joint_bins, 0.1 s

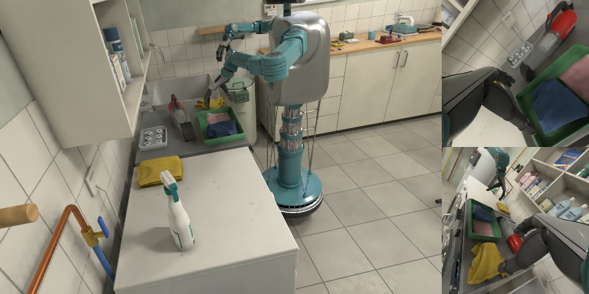R joints 53 77 -46 127 105 -45 -24, 396 -200 1120, 14 28 -95, 43 85 32, 78, tips 15 0 125, 21 93 125, 4 93 125. L joints 88 71 -90 135 53 -80 80, 409 282 1043, -9 -2 -100, -97 -21 9, 96, tips 15 12 123, 21 -106 124, 4 -106 126. Torso joints 378. Base. Camera 300 1499 1555, 9 -84 -53, -99 -4 -10

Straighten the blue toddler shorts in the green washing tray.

done
